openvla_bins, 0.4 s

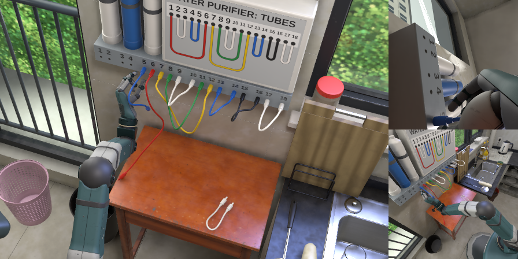R -193 -175 1725, 57 -79 20, -55 -56 -62, 15, tips 15 26 124, 15 68 125, 6 43 75. Base. Camera 1649, 4 -63 -78

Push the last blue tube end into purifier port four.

118 166 131 62 136 130 39 128 128 128 128 128 128 128 128 127 128 128 128
